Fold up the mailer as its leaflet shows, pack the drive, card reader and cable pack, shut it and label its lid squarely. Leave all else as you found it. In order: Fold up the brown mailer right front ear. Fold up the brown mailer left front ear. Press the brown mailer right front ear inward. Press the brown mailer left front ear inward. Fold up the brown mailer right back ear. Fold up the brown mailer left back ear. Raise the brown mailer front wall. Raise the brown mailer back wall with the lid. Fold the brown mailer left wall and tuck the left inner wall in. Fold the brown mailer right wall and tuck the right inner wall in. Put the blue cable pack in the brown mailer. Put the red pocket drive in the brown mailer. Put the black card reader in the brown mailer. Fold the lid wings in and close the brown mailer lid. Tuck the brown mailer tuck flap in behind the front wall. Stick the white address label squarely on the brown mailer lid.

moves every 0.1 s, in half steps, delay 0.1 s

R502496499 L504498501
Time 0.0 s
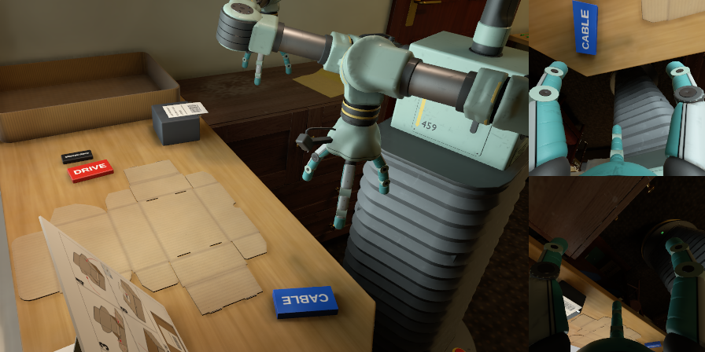C533 R505624590500600500573500432142t500418647i571541647m429541647e488573523 L541615419500600500426500568142t500582647i571459647m429459647e602558385

hold
hold
R504498501
hold
R504498501
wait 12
Rt500501500i499500500m501500500 L502498499500496500500t500499500i499501500m501501500
Rt500509500i492496500m508496500 L502500493500482500500t500491500i492505500m508505500
Rt500512500i490494500m510494500 L505504486500462500500t500488500i490506500m510506500
Rt500511500i491494500m509494500 L506510478500440500500t500489500i490505500m510506500
Rt500508499i491495499m509495499 L509514471501424502500t500492500i491505500m509505500
Rt500506500i491495500m509495500 L508516469501414502500t500494500i490505500m510505500
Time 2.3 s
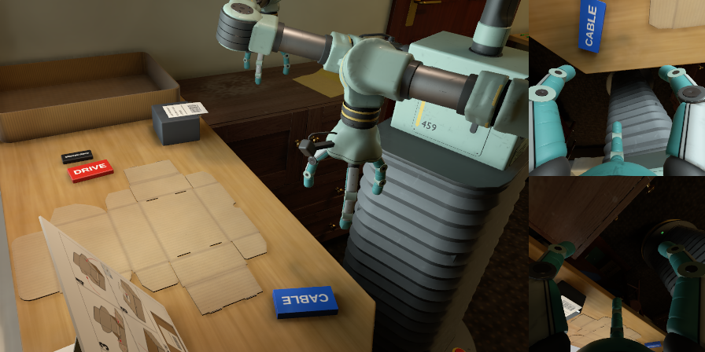C533 R505624590500600500573500432123t500431647i560535647m440535647e488573523 L541617417501600500414500550123t500570647i560465647m440465647e603559383

Rt500505500i491495500m509495500 L508516467501410502500t500495500i490506500m510505500
Rt500506500i490494500m510494500 L508516467500408500500t500495500i491506500m510505500
Rt500507500i490494500m510494500 L508516467500406500500t500493500i490506500m510506500
Rt500508500i490494500m510494500 L508516467500406500500t500492500i490506500m510506500
Rt500508500i490494499m510494499 L508516469500408500500t500492500i496502500m504503500
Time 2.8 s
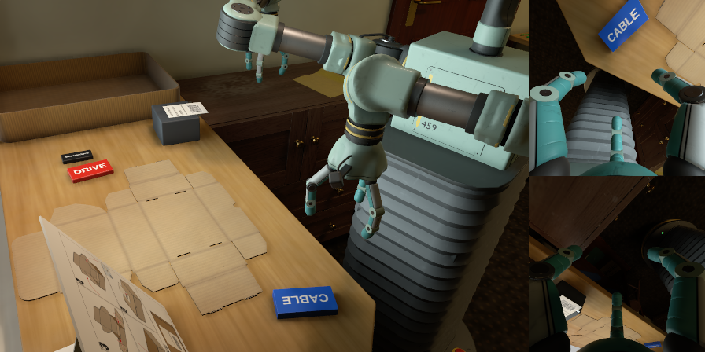C533 R505624590500600500573500432095t500440647i546527647m454527647e488573523 L542620410500600501400500491095t500560647i546474647m454473647e606564379

Rt500508500i490494495m510494495 L508516467500408500500t500492500i496502500m504503500
Rt500508500i490494491m510494491 L508516467500408500500t500492500i497501500e507532486
Rt500508500i488493487m512493487 L508516467500406500500t500496500i499500500m501500500e507534486
Rt500511495i490494490m510494490 L508516467500406500500t500493499i486508498m514508498
Rt500512492i497498494m503498494 L508516467500406500500t500497500i499501500m501500500
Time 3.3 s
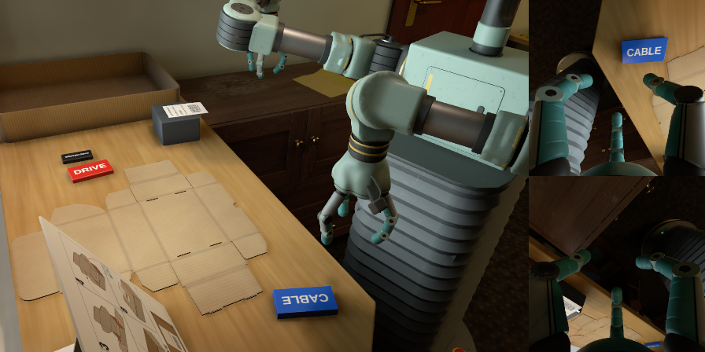C533 R505624590500600500573500432060t500453647i529517636m471517636e488573523 L543624404500600501426500433080t500550647i541476647m459476647e608570376

Rt500512489i497498498m503498498 L510516466500408500500t500491499i490506498m510506498
Rt500513490 L510516468500408500500t500499500i505497500m494497500
Rt500512496i492496497m508496497 L508516469500408500500
Rt500497502i499500500m501500500 L508516467500406500500
Rt500497500 L508516467500406500500
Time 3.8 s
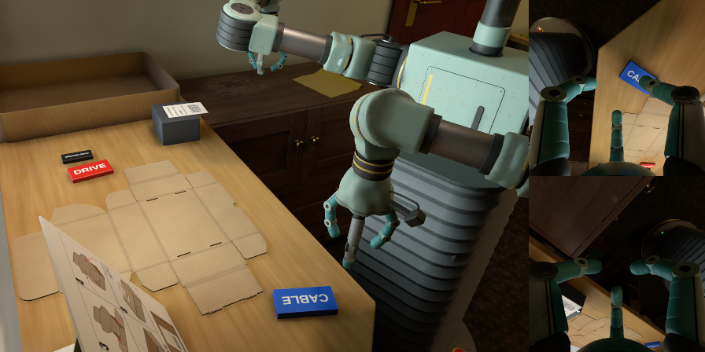C533 R505624590500600500573500432037t500472635i523513631m477513631e488573523 L544627397500600500480500402072t500545646i538478646m462478646e611575373

Rt500498497 L508518467500408500500t500501500
Rt500504496 L508516467500408500500
Ri495497498m505497498 L508516467500408500500
Rt500510496i485491492m515491492 L508516467500408500500
Rt500503499i498498499m502498499 L507514471500416500500
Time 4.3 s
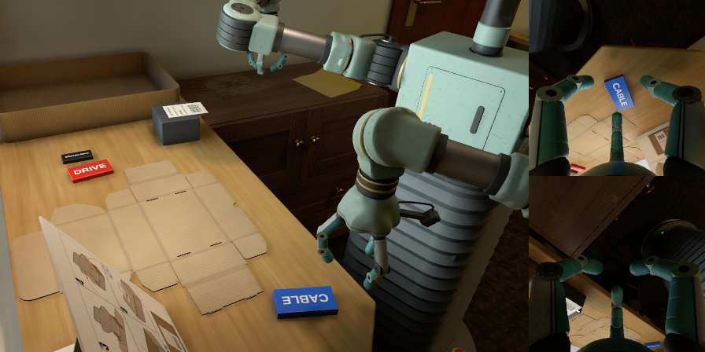C533 R505624590500600500573500432038t500471633i522513632m478513632e488573523 L545631390500600500542500409076t500546646i539477646m460477646e613580371

Rt500499500i505503502m495503502 L506512476500430500500
Rt500496502 L506506484500452500500
hold
Ri502501501m498501501
L504498499
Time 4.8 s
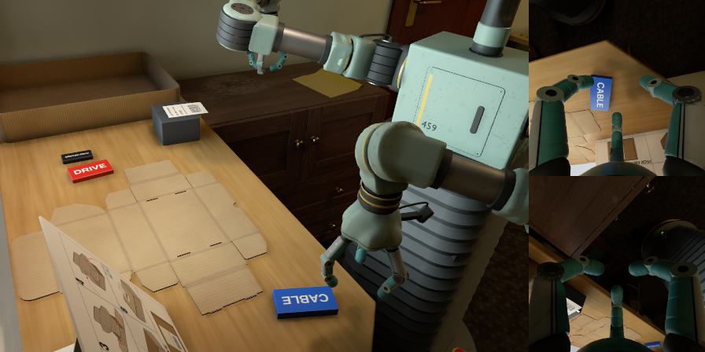C533 R505624590500600500573500432040t500472633i524514632m476514632e488573523 L545633387500600500573500432076t500546646i539477646m460477646e614583371

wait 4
R504496501 L504496501
R506494500
hold
L504496501
hold
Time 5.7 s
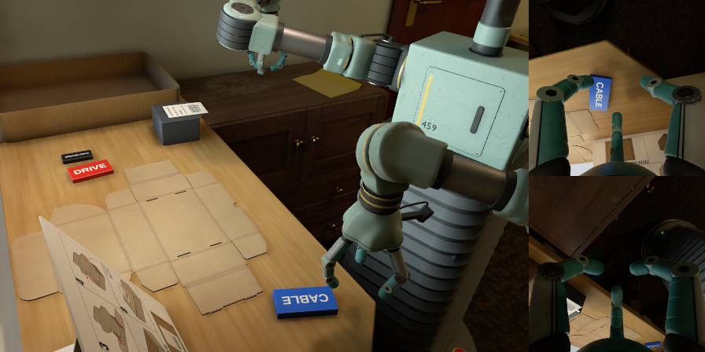C533 R505624590500600500573500432040t500472633i524514633m476514633e488572523 L546633387500600500574500432076t500546646i539477646m460477646e614583370

hold
B501498498
B506490489
B513478477
B519465465
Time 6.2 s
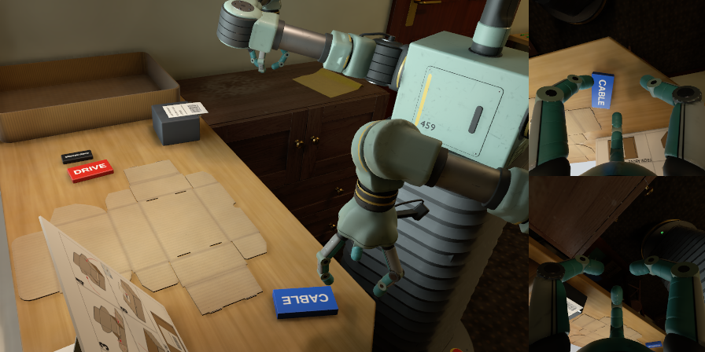C533 R504623596499600500570501429040t500472633i524514633m476514633e484572529 L535633391499600501570501429076t500546646i539477646m460477646e605583372

B524456455
B527450449
B529447446
B528447447
B525452451
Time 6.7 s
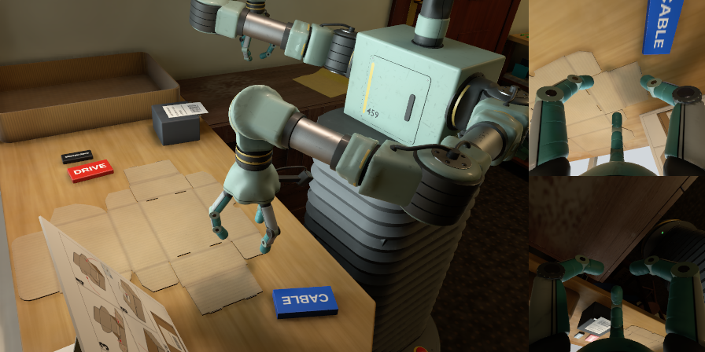C533 R494624624501600500557500418040t500472633i524514633m476514633e464572563 L490633418500600500557500418076t500546646i539477646m460477646e554583387

R508494498 B521460458
B517470468
B511481480
hold
hold
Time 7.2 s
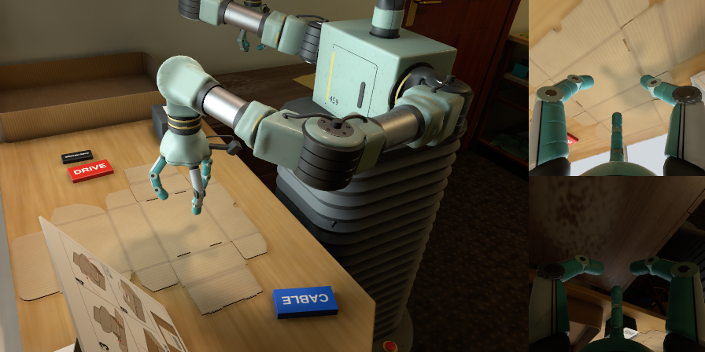C533 R493624641501600500548499412040t500472633i524514633m476514633e456572583 L467633436500600500548500412076t500546646i539477646m460477646e528583398

hold
hold
hold
hold
hold
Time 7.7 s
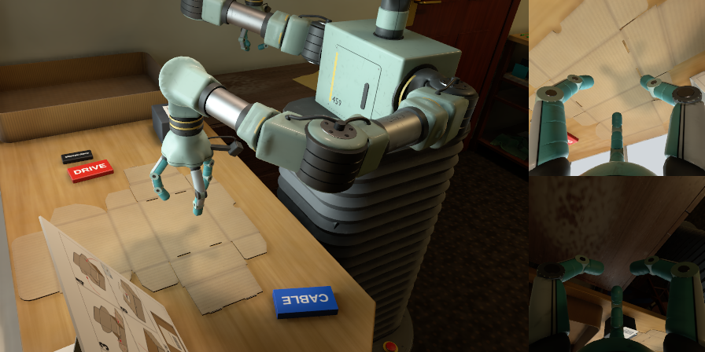C533 R493624641500600500548500412040t500472633i524514633m476514633e456572583 L468633436500600500548500412076t500546646i539477646m460477646e528583399

hold
hold
hold
hold
hold
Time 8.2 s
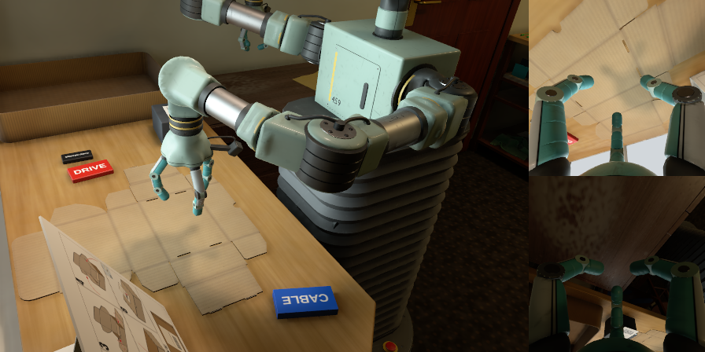C533 R494624641500600500548500412040t500472633i524514633m476514633e456572583 L468633435500600500548500413076t500546646i539477646m460477646e528583398

hold
R504496499
R505492497501500498500
R505488497501498496500
R505486497500498494500e495508489
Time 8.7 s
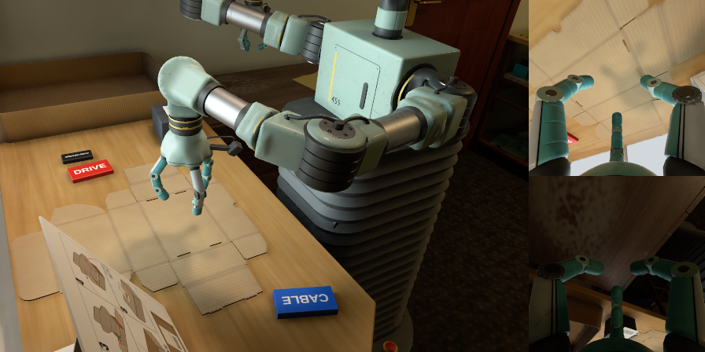C533 R494623641501600500548500412040t500472633i524514633m476514633e456572582 L468633435500600500548500413076t500546646i539477646m460477646e528583398

R507482494502498491500e494512487
R509476494503498489500e491518482
R510472491504498484500e490522480
R510466489504496482500e490524478
R509462485503496481500e489526476
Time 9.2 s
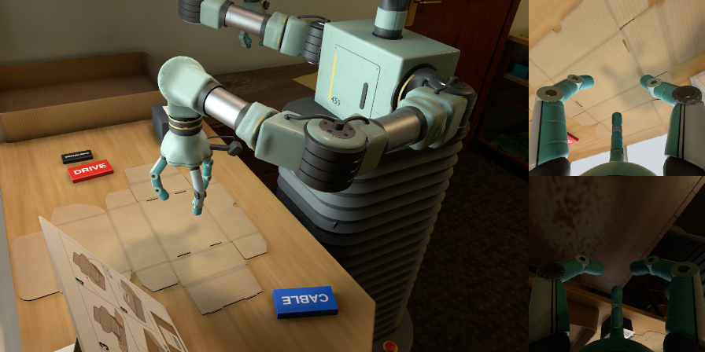C533 R495618639511599503550497413040t500472633i524514633m476514633e455575580 L468633435500600500548500413076t500546646i539477646m460477646e528583398

R508458483505496478500e488530472
R507454480506498476500e487534468
R508450477507498471500e489534468
R505446474508500469500e488540464
R504444468510500466500e491542465
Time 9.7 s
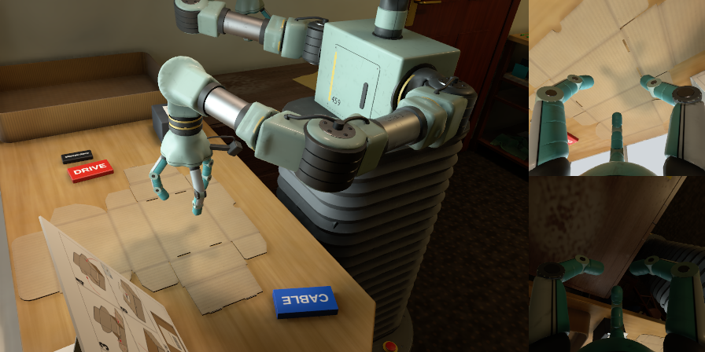C533 R497610636527596507550492414040t500472633i524514633m476514633e453581575 L468633435500600500548500413076t500546646i539477646m460477646e528583398

R500440463512500466500e490550461
R499438457513502463500e489554459
R495434452514504461500e493556456
R491436444516506459500e494562456
R485434438520506457500e497566451
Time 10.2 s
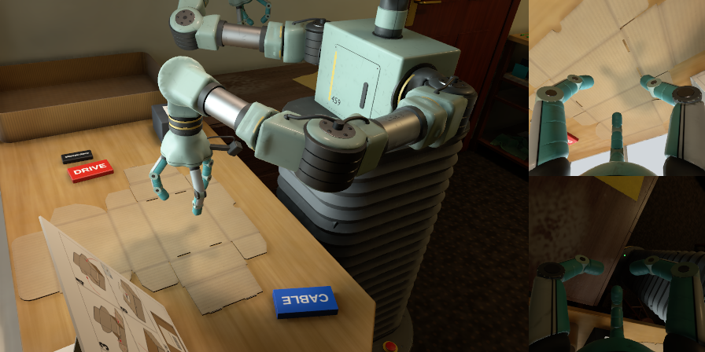C533 R496598627550585515546488412040t500472633i524514633m476514633e451591567 L468633435500600500548500413076t500546646i539477646m460477646e528583398

R481436429524508456500e500570454
R476438419526510456500e504572453
R472444410529510455500e509584448 L504498499
R468450403534512456500e513586449
R463458394538512455500e519592447
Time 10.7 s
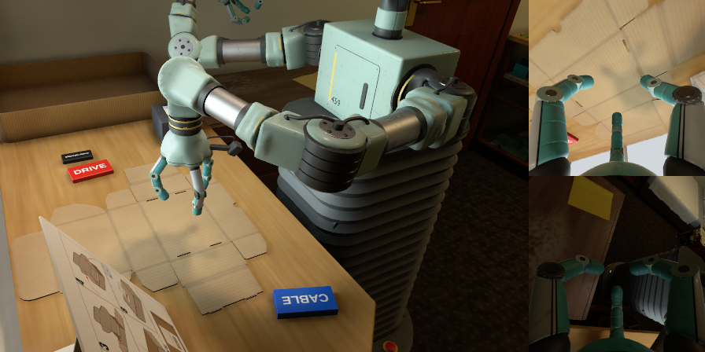C533 R492586612574562525538492408040t500472633i524514633m476514633e452606558 L468633435500600500548500413076t500546646i539477646m460477646e528583398

R463468386538512455500e524592450
R466478381536510455500e528592451
R473488377531512454500e533590454
R481496373523514455500e536586457
R489502373514518453500e539580459
